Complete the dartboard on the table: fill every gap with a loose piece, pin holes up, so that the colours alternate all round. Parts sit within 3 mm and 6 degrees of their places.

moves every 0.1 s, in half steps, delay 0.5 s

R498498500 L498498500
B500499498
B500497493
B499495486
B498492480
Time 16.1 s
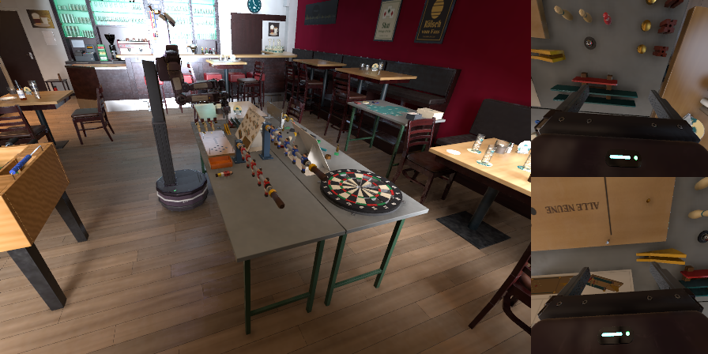C530 R410673806500600500464500593110e325620774 L389663903500600500463500593110e302616881

B498489473
B498486466
B497483460
B497481455
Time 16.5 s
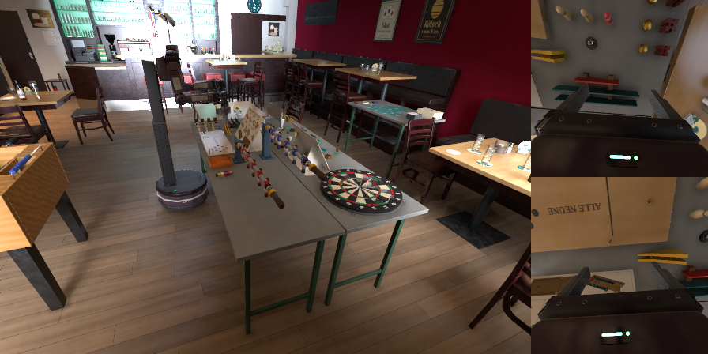C530 R410673802500600500465500594110e324620772 L391663900500600500465500594110e303616879

B496479449
B496477443
B495475438
B495474434
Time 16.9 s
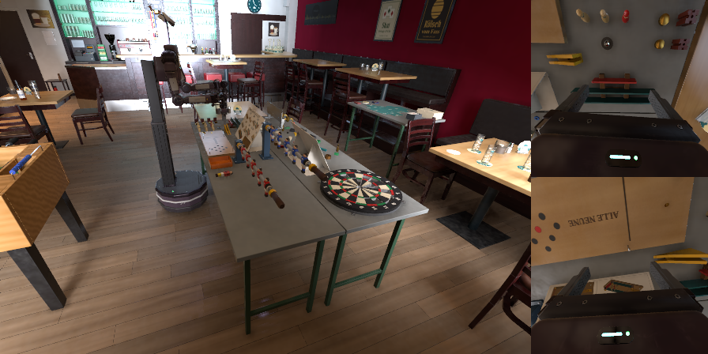C530 R409673784500600500475500597110e320620762 L400663883500600500475500597110e311616871

B494472431
B494470427
B494469424
B493468421
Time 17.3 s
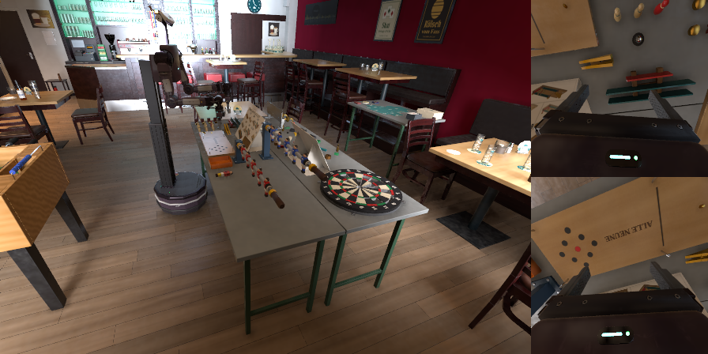C530 R401673748500600500495500600110e312620746 L412663847500600500495500600110e321616855

B493467420
B493467418
B493467417
B492467417
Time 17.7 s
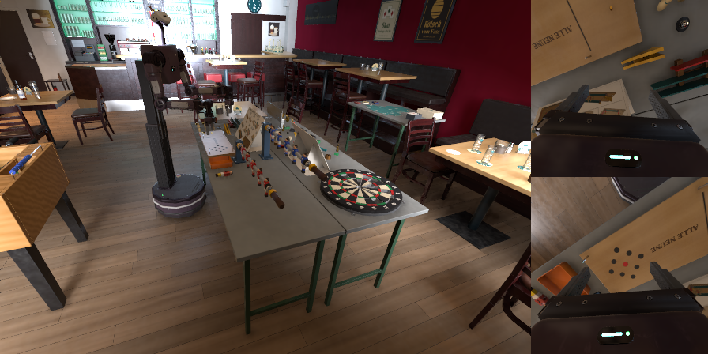C530 R387673714500600500514500599110e297620728 L417663809500600500514500599110e330616833

B493466417
B493467418
B493467419
B493468421
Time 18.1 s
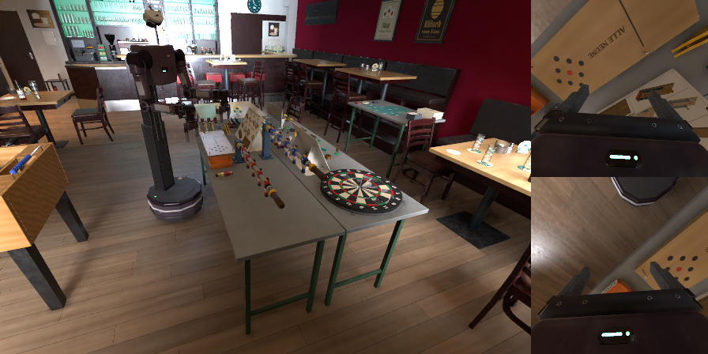C530 R355673672500600500542500591110e276620713 L411663754500600500542500591110e334616805

B494469424
B494471427
B494472430
B494473434
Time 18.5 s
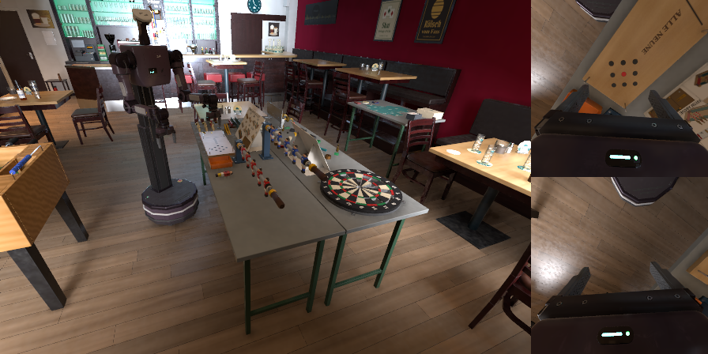C530 R318673643500600500563500578110e251620703 L392663709500600501563500578110e331616778

B495475439
B496477443
B496479448
B497481454
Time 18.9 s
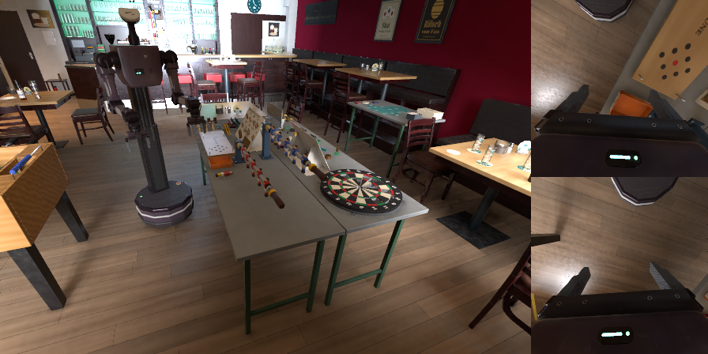C530 R285673628500600500577500564110e228620700 L371663678500600501577500564110e322616755

B497484461
B498486466
B498489472
B499492479
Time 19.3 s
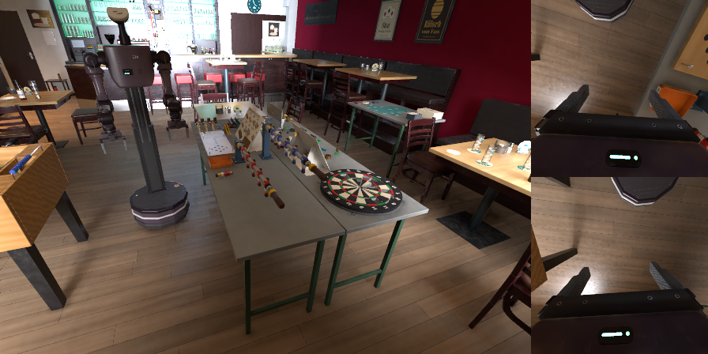C530 R252673620500600500587500549110e209620701 L346663655500600501587500549110e312616738

B499494486
B500497493
hold
hold
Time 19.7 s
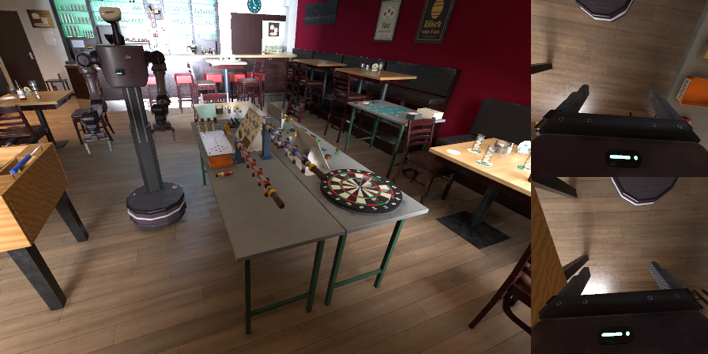C530 R231673619500600500592500539110e198620703 L328663642500600500592499539110e305616729

hold
hold
hold
hold
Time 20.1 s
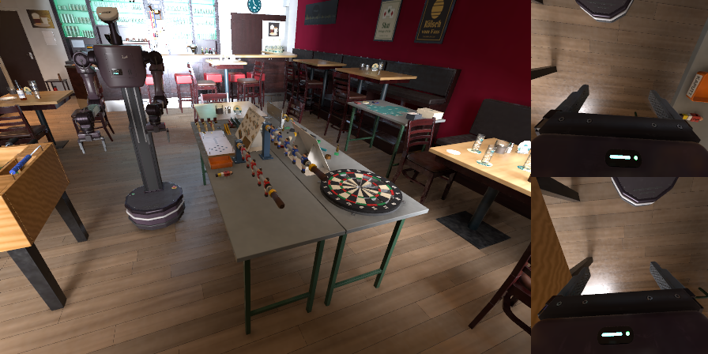C530 R228673618500600500593500537110e196620704 L325663640500600500593500537110e303616727

hold
B502500500
B504500500
B506500500
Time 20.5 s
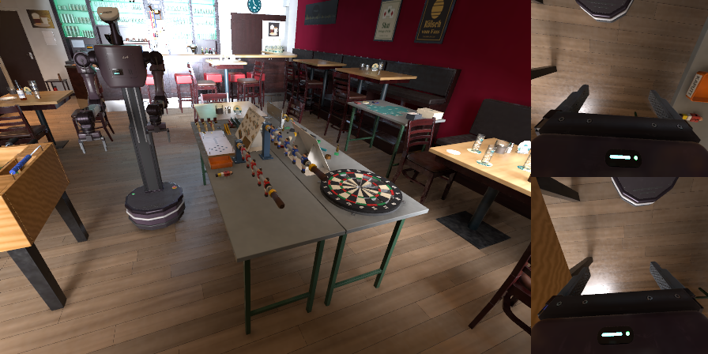C530 R228673618500600500593500537110e196620704 L325663640500600500593500537110e303616727

B508500500
B510500500
B512500501
B514500501
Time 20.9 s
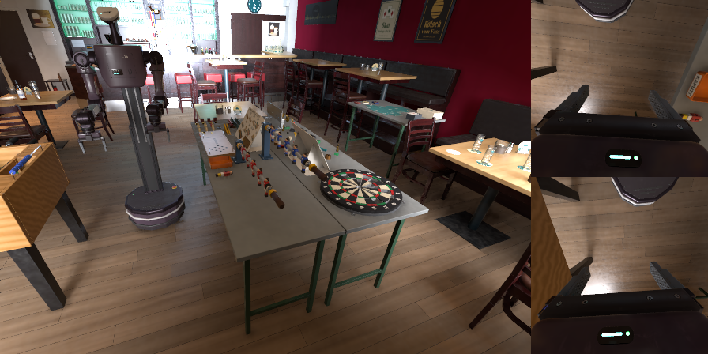C530 R228673618500600500593500537110e196620703 L325663639500600500593500537110e303616726

B516500500
B517500500
B519500500
B521501501
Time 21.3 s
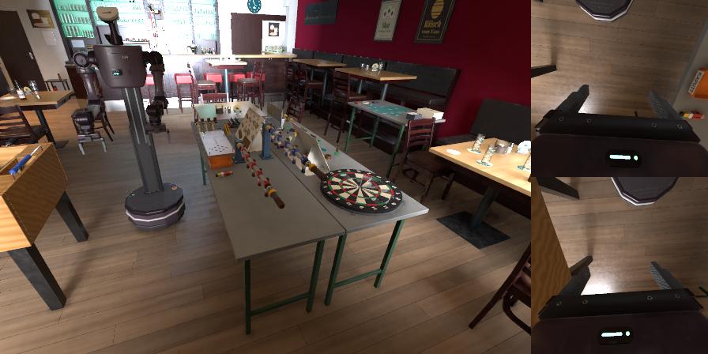C530 R230673614500600500593500537110e198620699 L327663635500600500593500537110e305616722

B523501501
B525500501
B527500500
B528500500
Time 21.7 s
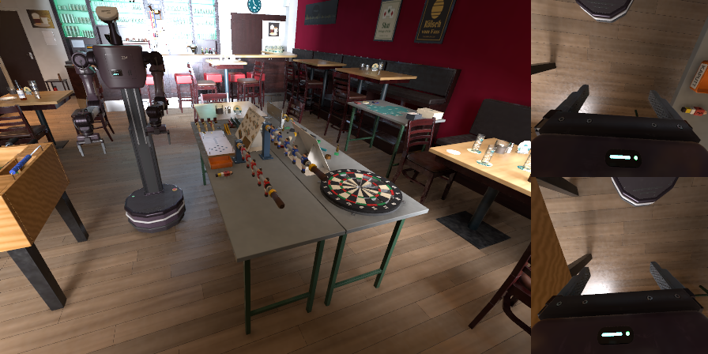C530 R233673606500600500593500537110e200620692 L331663627500600500593500537110e307616715

B530500500
B532500501
B533501501
B534501501
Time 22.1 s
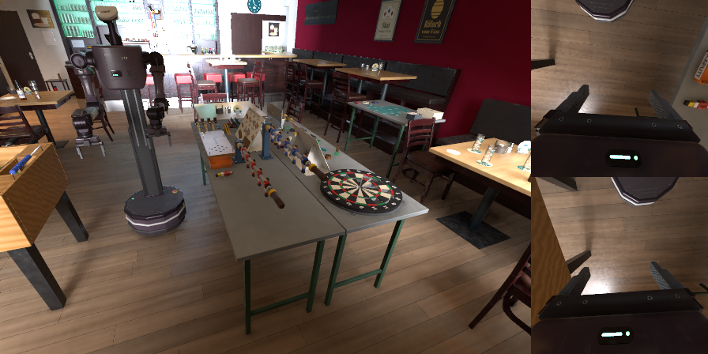C530 R237673597500600500593500537110e205620681 L335663618500600500593500537110e312616705

B536500501
B538500501
B540500501
B541501501
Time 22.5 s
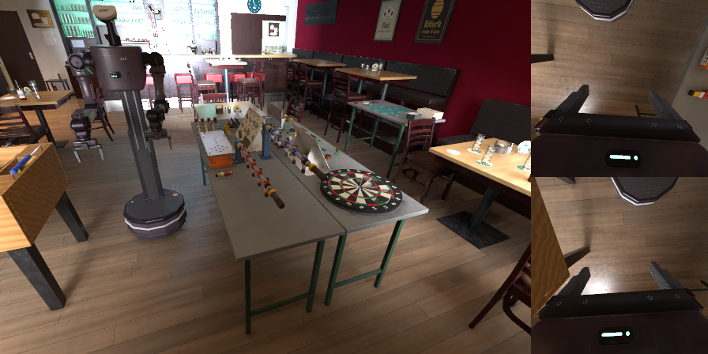C530 R243673584500600500593500537110e210620669 L340663606500600500593500537110e317616693

B542501501
B543501500
B544500501
B545500501
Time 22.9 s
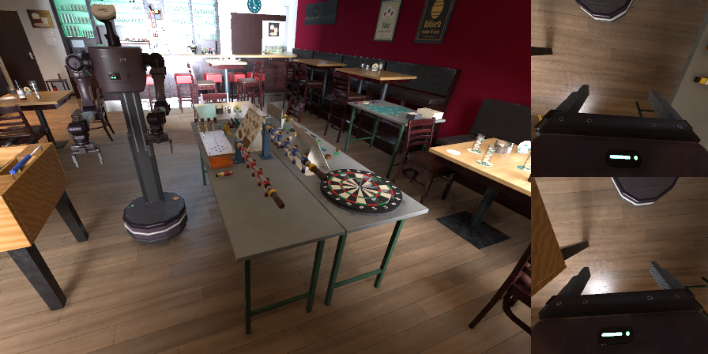C530 R250673569500600500593500538110e217620653 L347663591500600500593500538110e323616677

B547500501
B548501501
B549501501
B550500501
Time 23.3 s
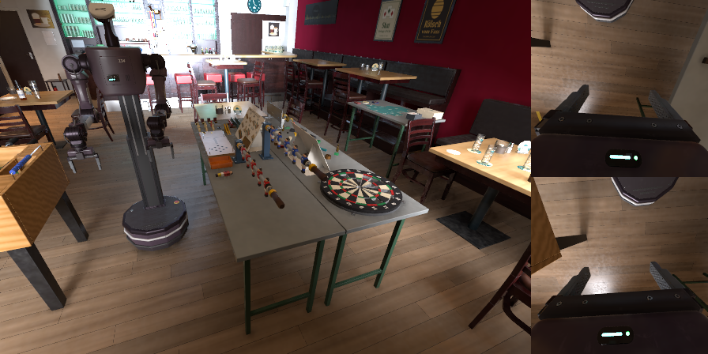C530 R257673551500600500593500538110e224620636 L355663573500600500593500538110e331616660

B551500501
B551501501
B552501501
B553500501
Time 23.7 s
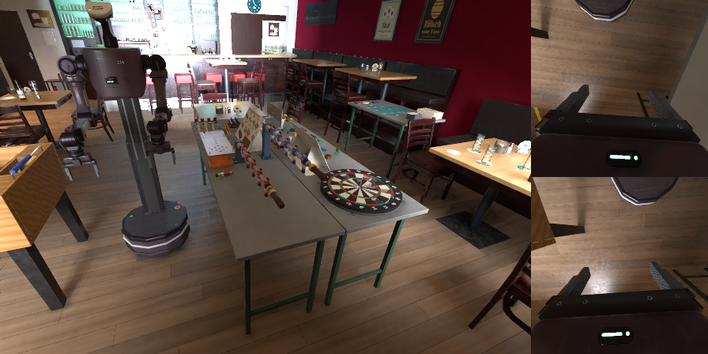C530 R267673529500600500592500538110e233620616 L364663551500600500592500538110e339616641

B553500501
B554501501
B554501501
B555500501
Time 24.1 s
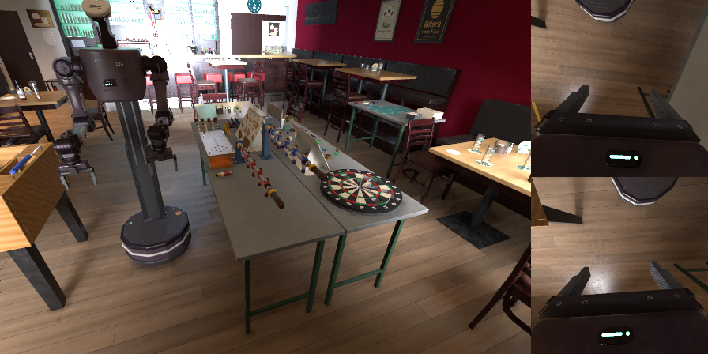C530 R275673510500600500592500538110e242620595 L372663533500600500592500538110e348616620

B555500502
B555501502
B555501501
B556501501
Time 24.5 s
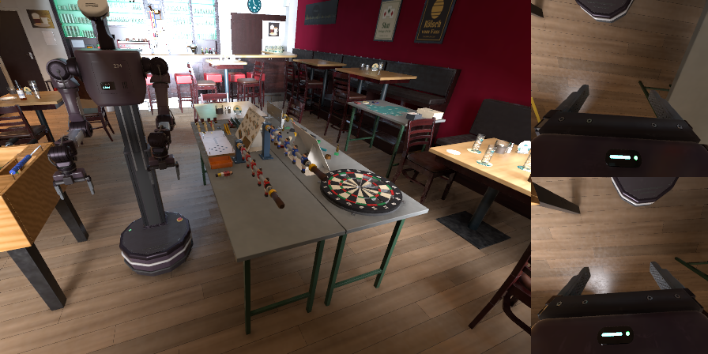C530 R286673486500600500592500539110e251620573 L383663509500600500592500539110e358616598

B556501501
B556500501
B556500501
B555501501
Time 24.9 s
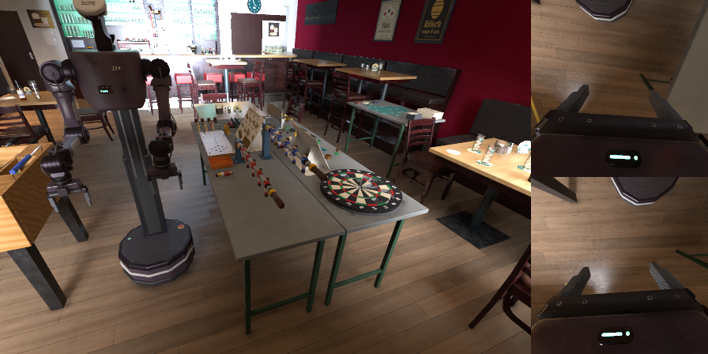C530 R297673463500600500592500539110e261620550 L393663487500600500592500539110e367616576

B555501501
B555500501
B554500501
B554501501
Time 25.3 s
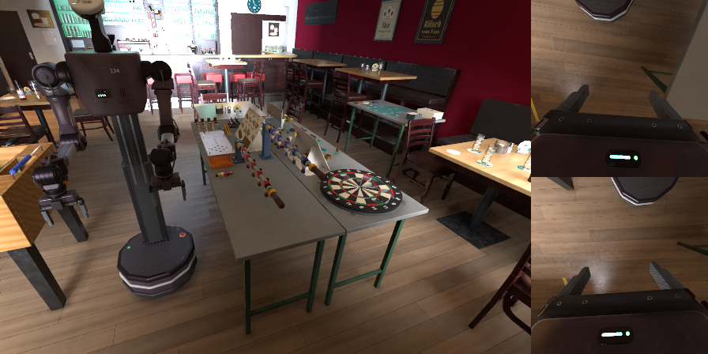C530 R307673440500600500592500540110e271620527 L404663464500600500592500540110e377616553

B553501501
B553500502
B552500502
B552501501
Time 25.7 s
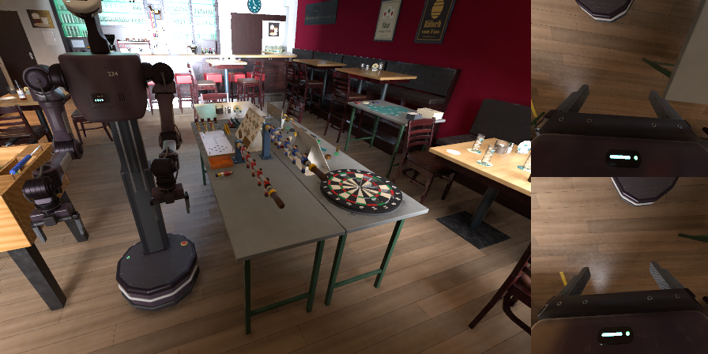C530 R316673421500600500592500540110e281620505 L413663445500600500592500540110e387616531

B551501500
B550501501
B548500501
B548500501
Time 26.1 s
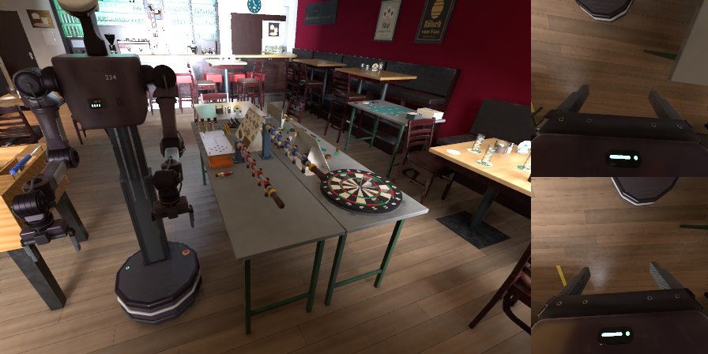C530 R326673399500600500592500540110e291620483 L423663424500600500592500540110e397616510

B547500501
B546501501
B544501501
B543501501
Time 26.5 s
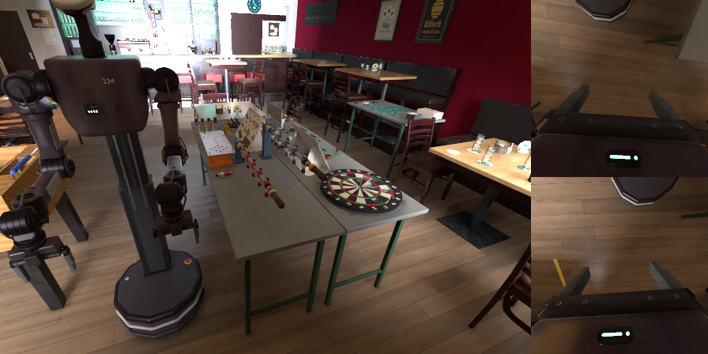C530 R336673379500600500591500540110e300620463 L432663404500600500591500540110e406616490

B542500501
B541500501
B540500501
B538501501
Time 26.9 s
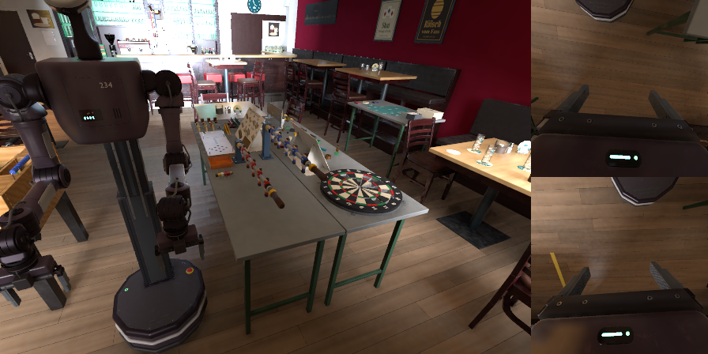C530 R344673360500600500591500541110e309620444 L441663386500600500591500541110e415616472

B536501501
B535500501
B534500500
B532500500
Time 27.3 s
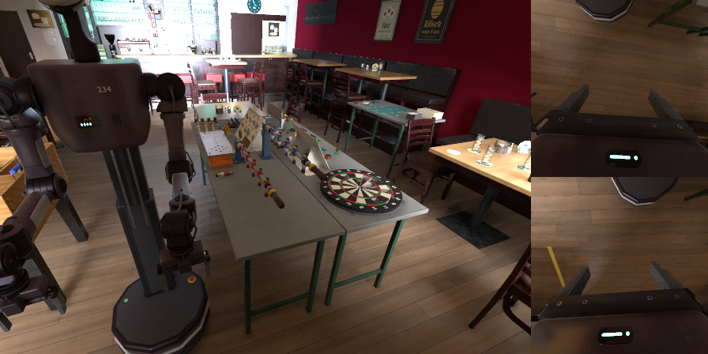C530 R352673344500600500591500541110e316620427 L449663369500600500591500541110e422616455

B530500501
B528500501
B527501501
B525501500
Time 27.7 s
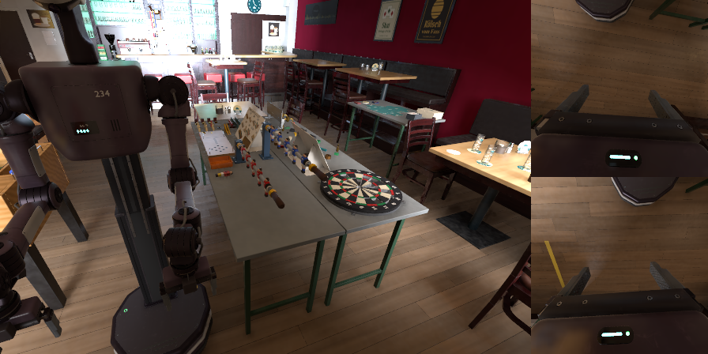C530 R359673330500600500591500541110e323620413 L456663355500600500591500541110e429616441

B523500500
B521500500
B520500501
B518500501
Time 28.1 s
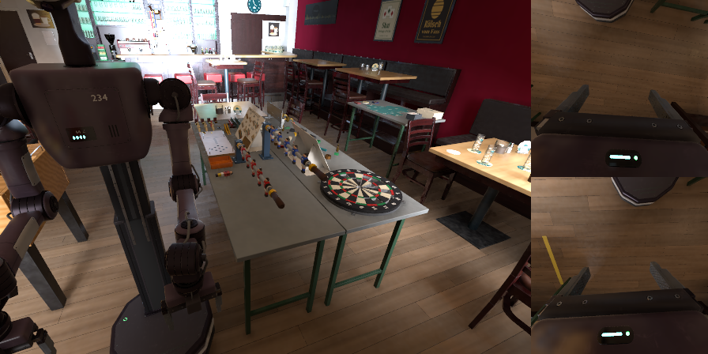C530 R365673318500600500591500541110e329620402 L461663344500600500591500541110e434616430

B516500500
B514500500
B512500500
B510500501
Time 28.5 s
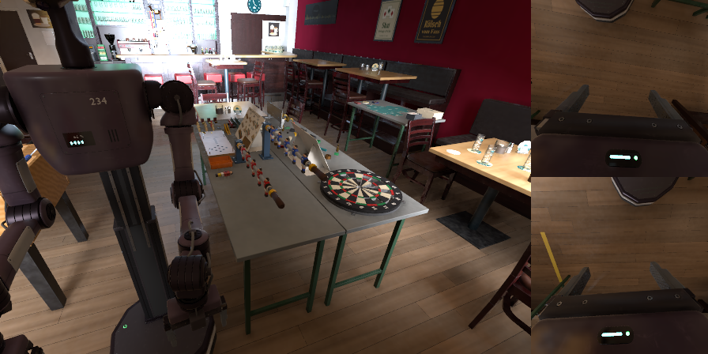C530 R369673309500600500591500541110e333620393 L465663335500600500591500541110e438616421

B508500500
B506500500
B504500500
hold
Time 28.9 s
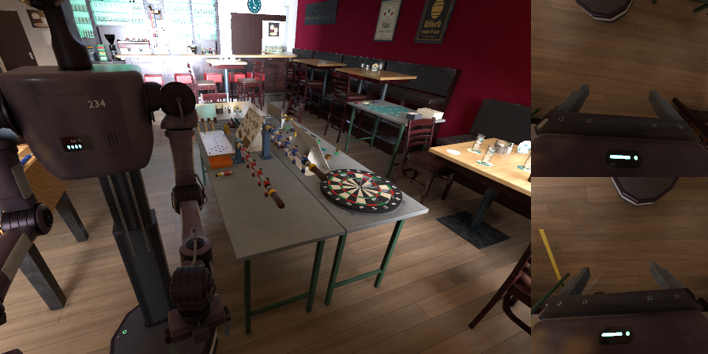C530 R372673303500600500591500541110e335620387 L468663329500600500591500542110e441616416

B501500501
B504500505
B508500511
B512500516
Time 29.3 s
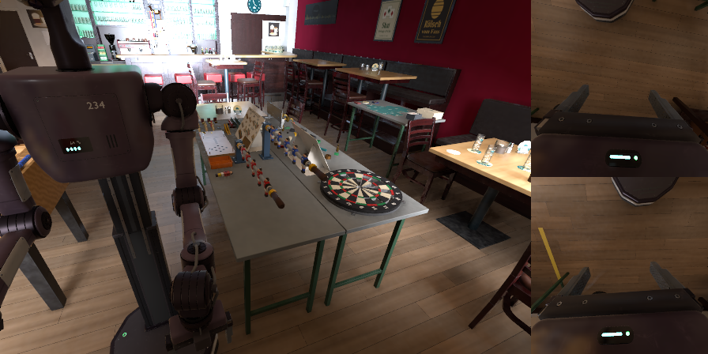C530 R373673301500600500591500542110e336620384 L469663327500600500591500542110e442616413

B516500522
B520500527
B524500532
B527500537
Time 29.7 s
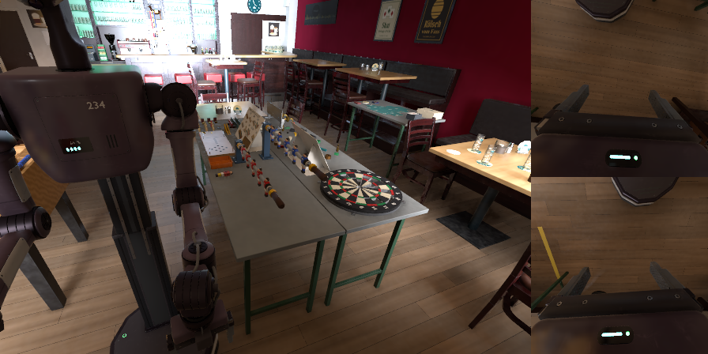C530 R377673299500600500590500544110e338620382 L472663327500600500590500544110e443616412

B530500542
B533500547
B537500551
B540501554
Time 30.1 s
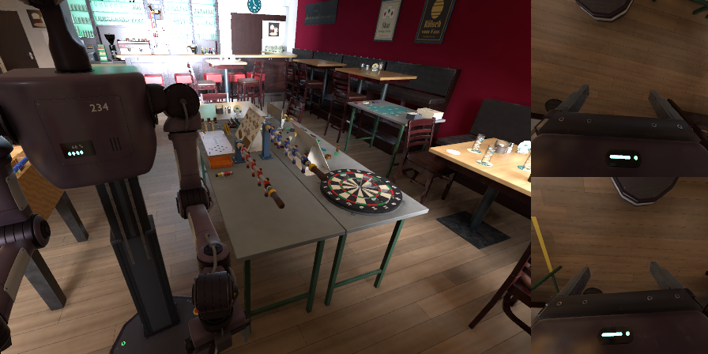C530 R392673290500600500586500551110e346620371 L485663327500600500586500551110e448616410

B542501558
B544501561
B546501565
B548502567
